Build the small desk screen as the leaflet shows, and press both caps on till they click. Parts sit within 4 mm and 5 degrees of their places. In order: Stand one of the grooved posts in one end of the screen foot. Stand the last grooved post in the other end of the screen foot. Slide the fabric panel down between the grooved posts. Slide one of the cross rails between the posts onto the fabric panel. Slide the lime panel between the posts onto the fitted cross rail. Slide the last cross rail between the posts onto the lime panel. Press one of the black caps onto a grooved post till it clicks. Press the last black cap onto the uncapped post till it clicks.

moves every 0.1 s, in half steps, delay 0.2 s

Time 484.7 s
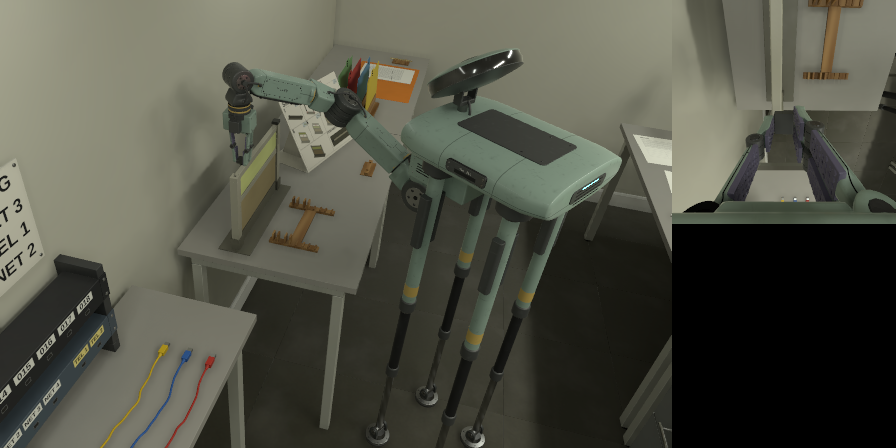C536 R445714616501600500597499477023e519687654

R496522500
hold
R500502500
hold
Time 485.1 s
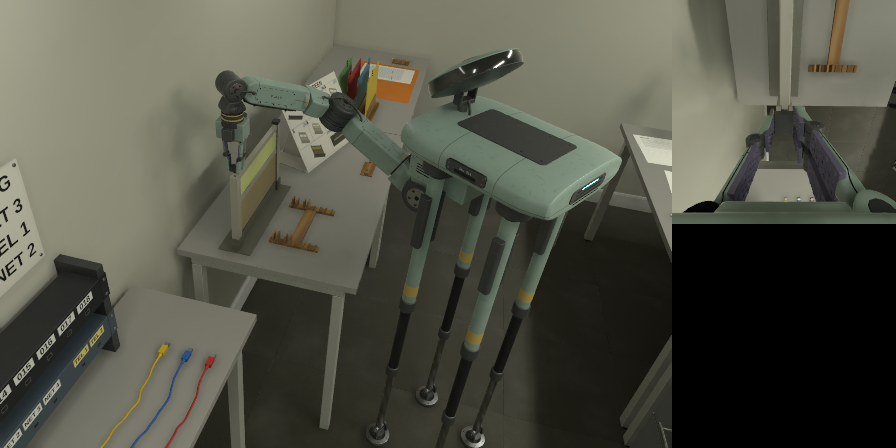C536 R443718615500600500597500477023e518689654

hold
R501506498
R501512498
R501516498
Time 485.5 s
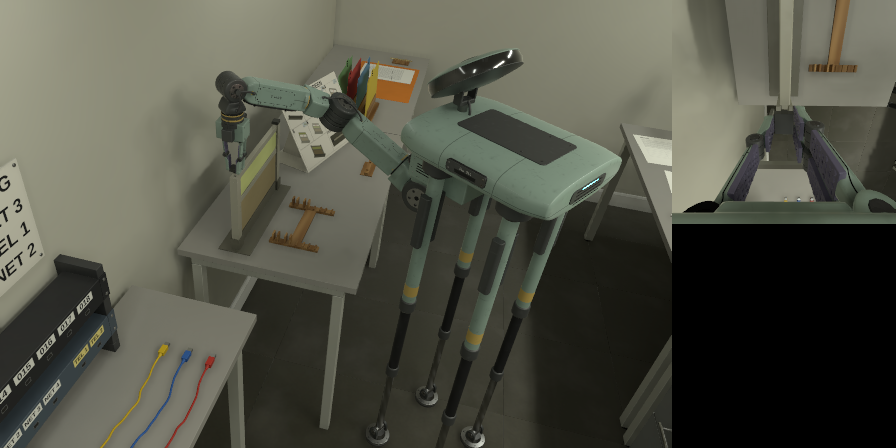C536 R443719614500600500597500477023e518689654

R500516500
R500516500
R500514500
R500512500
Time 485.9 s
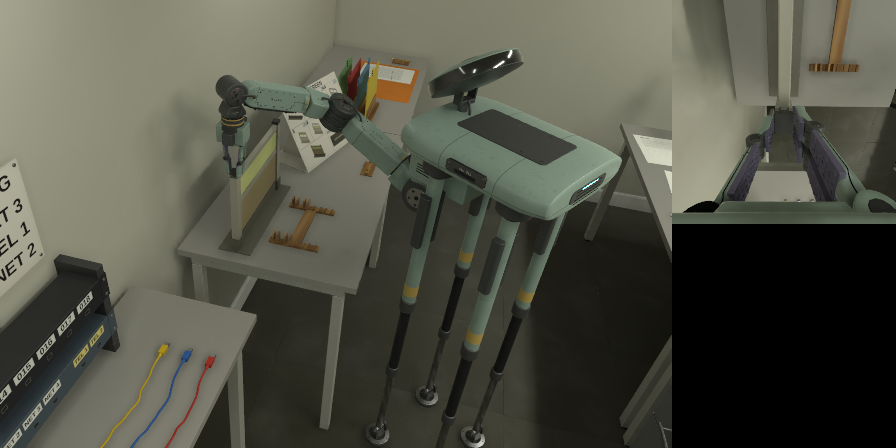C536 R443722614500600501597500477023e518690655

R500510500
R500510500
R500512500
R500512500
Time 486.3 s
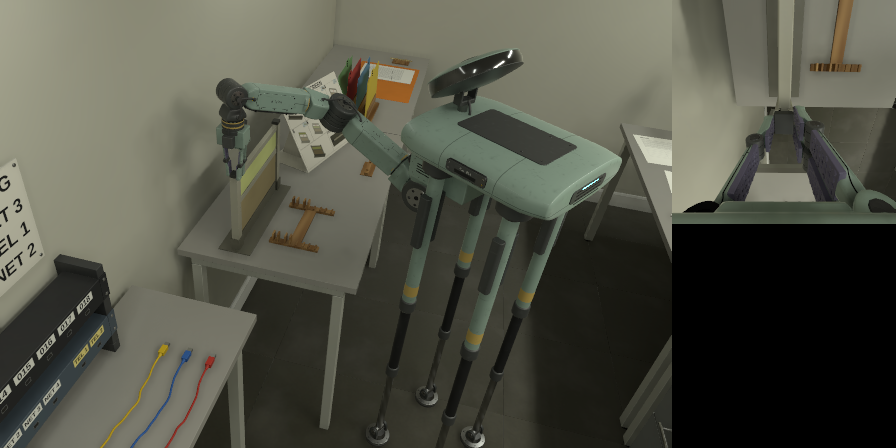C536 R443723614500600501597500477023e518690656

hold
R500506500
R500500500
hold
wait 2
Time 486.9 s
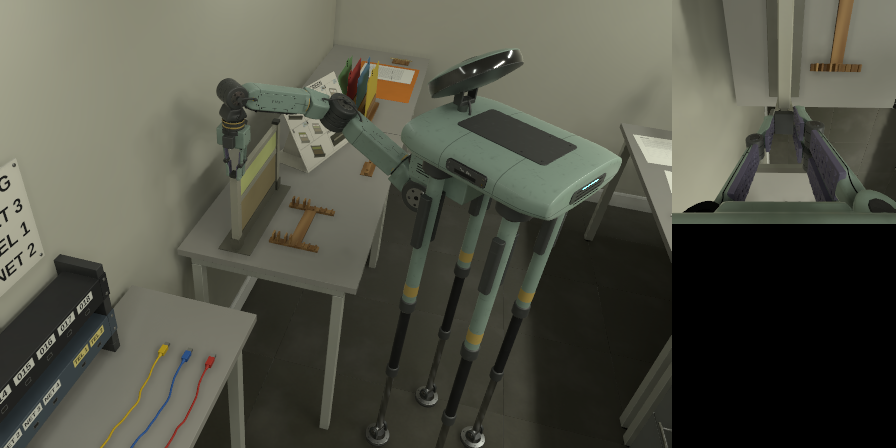C536 R443723614500600501597500477023e518690656

R500500500500500500523
hold
hold
hold
hold
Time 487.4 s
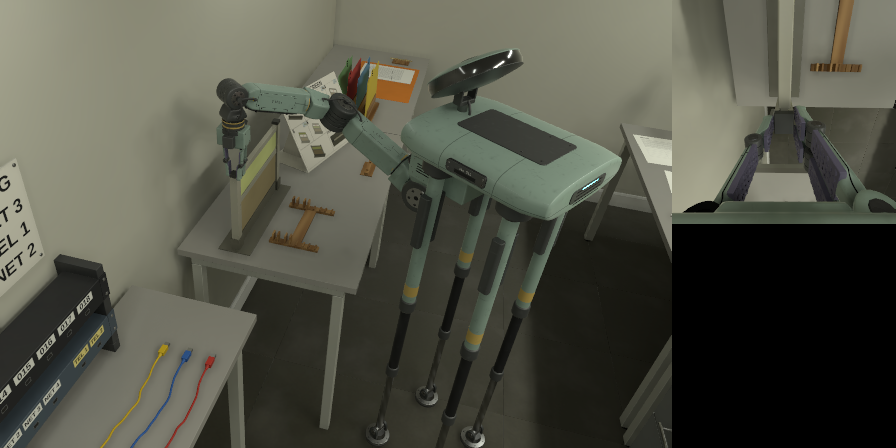C536 R443723614500600501597501477032e518690656

hold
R500494500
R500484500
R505468494
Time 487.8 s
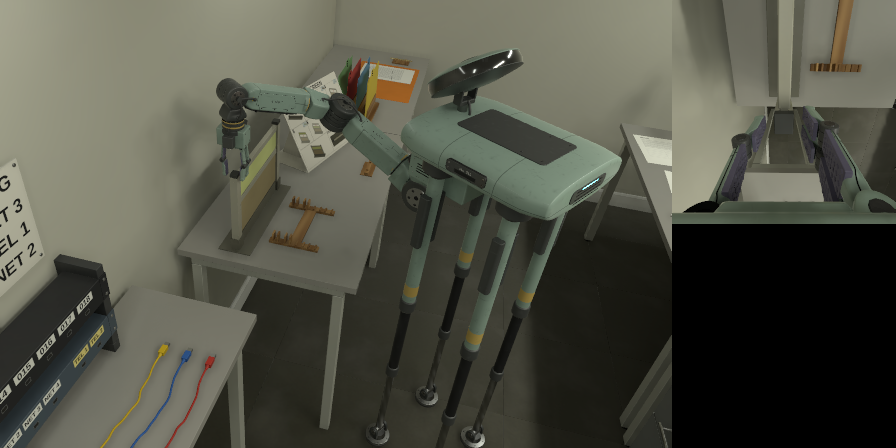C536 R443723614500600501597500477046e518690656

R511452481
R523454460500500500534
R538472436
R546492424
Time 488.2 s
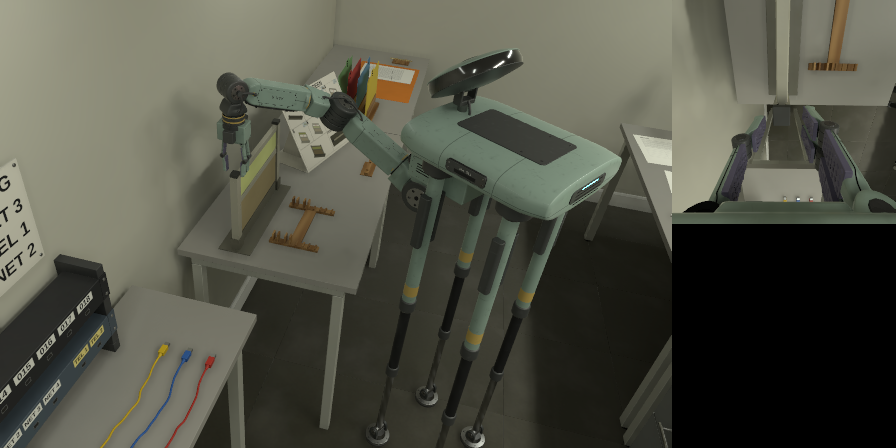C536 R446715610500600500597500477046e518687652

R546498424
R534500441
R523502460
R514500478
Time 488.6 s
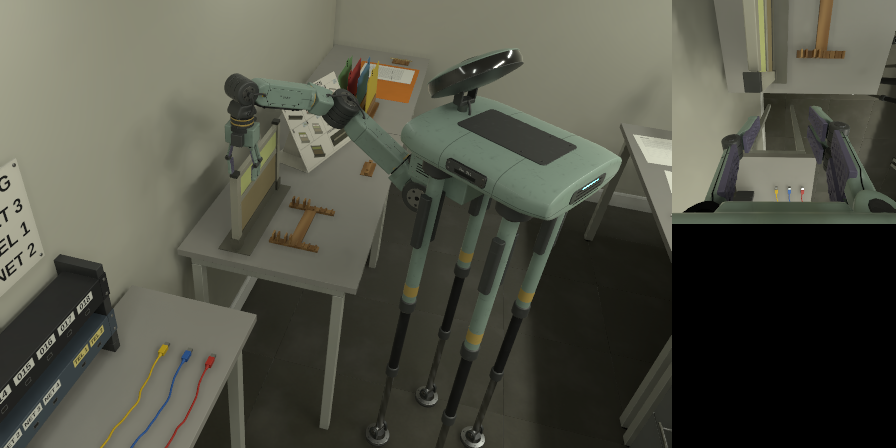C536 R454714597500600501597501477070e519684650

R507500490
hold
hold
hold
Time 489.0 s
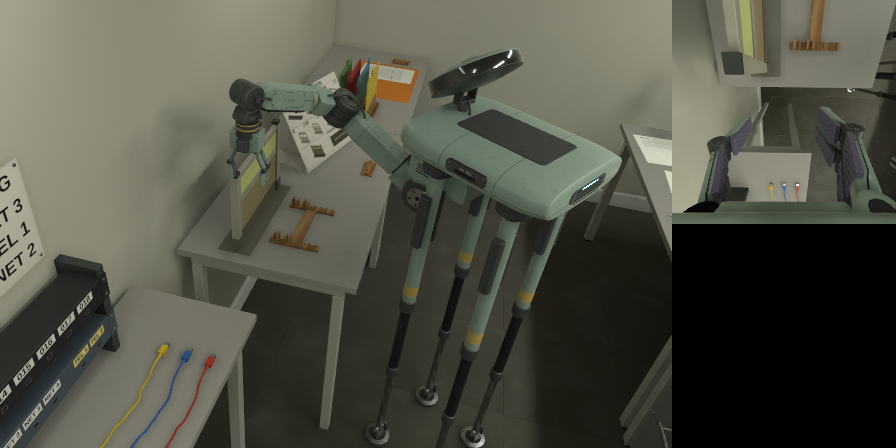C536 R456714593500600501597500477080e519683649

hold
hold
hold
hold
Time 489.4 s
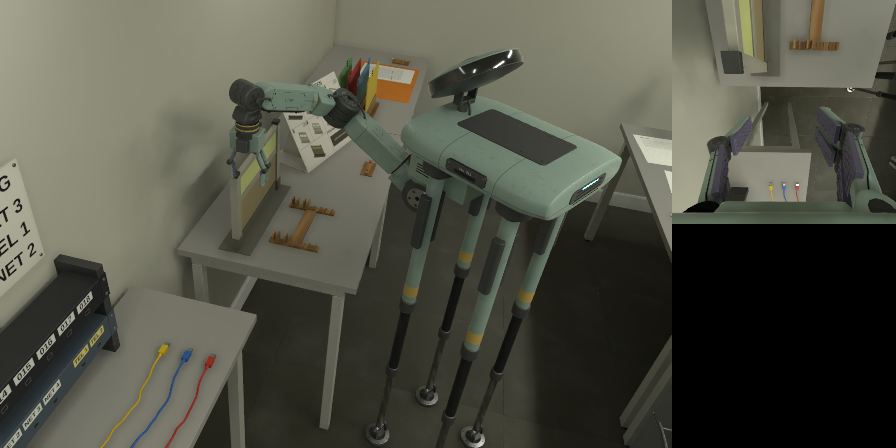C536 R456714593500600500597500477080e519683649

hold
hold
hold
hold
